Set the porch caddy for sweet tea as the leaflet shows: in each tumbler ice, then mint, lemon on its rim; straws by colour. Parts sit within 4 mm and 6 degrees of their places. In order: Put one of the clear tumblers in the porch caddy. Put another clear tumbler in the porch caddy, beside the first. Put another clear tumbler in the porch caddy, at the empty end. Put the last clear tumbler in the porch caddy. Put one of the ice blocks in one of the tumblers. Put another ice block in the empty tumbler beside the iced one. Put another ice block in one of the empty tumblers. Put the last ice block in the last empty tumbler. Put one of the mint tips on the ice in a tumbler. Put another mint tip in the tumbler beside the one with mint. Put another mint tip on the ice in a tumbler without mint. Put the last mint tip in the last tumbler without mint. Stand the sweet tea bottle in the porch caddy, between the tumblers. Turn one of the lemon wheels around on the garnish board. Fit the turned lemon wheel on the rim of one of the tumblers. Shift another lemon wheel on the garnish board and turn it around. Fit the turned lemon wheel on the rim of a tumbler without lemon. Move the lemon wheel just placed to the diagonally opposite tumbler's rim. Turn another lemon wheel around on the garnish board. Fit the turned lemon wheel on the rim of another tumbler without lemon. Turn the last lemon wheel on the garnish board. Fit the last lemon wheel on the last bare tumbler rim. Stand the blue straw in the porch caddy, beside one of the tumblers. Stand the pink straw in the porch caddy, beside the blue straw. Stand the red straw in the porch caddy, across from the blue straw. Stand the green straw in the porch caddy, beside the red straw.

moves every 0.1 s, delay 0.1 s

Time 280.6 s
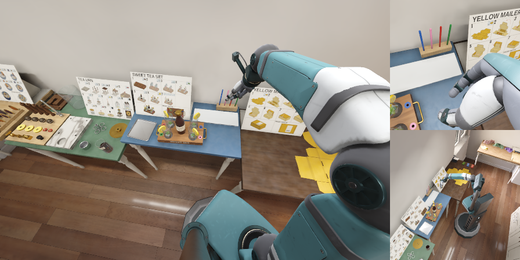C557 R541610366448585499569543558013t515527624i516565625m506544574e551538260 E544557

R503512545511467485500
R502516546511467483500
R502521547512467482500
R501525547512468481500
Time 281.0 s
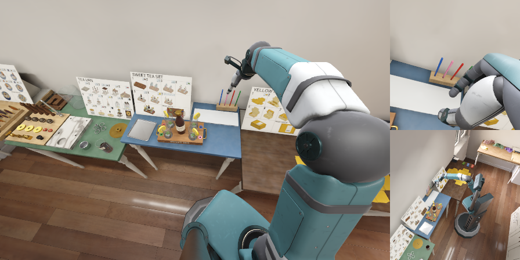C557 R544614385471595492538520590013t515527624i516566625m506544574e551546274 E544557

R501531547511469480500
R501535548511469479500
R501540549511470478500
R501543548511472478500
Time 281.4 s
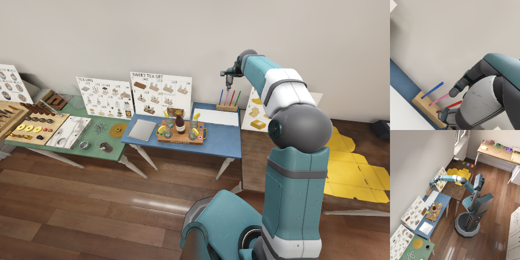C557 R546626405503600500496500600013t515527624i516566625m506544574e550560289 E544557

R501543544511475479500
R501539538510478481500
R500531529508483485500
R500522520506489489500
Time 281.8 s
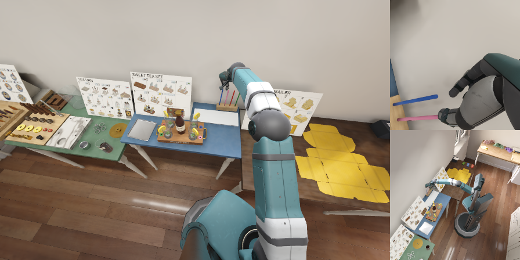C557 R548643425530593519458494591013t515527624i516566625m506544574e549579302 E544557

R500511510
R499504503
R499500500501500500500
hold
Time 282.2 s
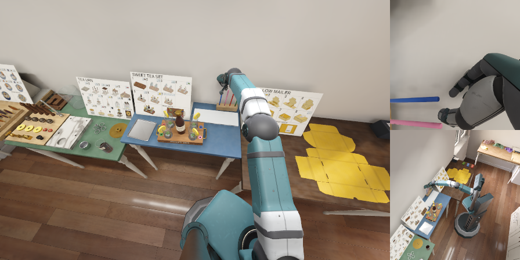C557 R548648430536589527449494586013t515527624i516566625m506544574e549587306 E544557

R500500500
R500501500
R498506499
R497512498500499500500
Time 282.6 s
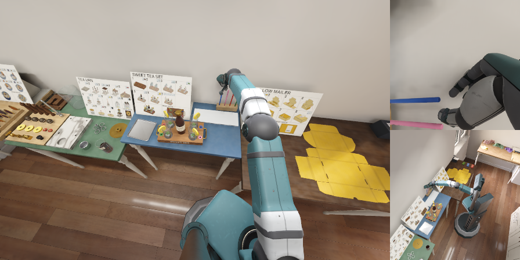C557 R548649430536589528449494586013t515527624i516566625m506544574e549587306 E544557

R496515497
R497515497
R498509498
hold
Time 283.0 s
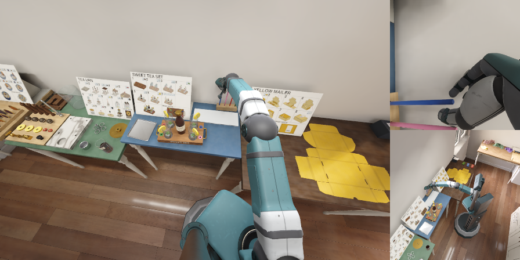C557 R547655429536589528448494585013t515527624i516566625m506544574e548587306 E544557

hold
R500499500t500505500i500495500
hold
Rt500505500i500495500
Rt499505500i500494500
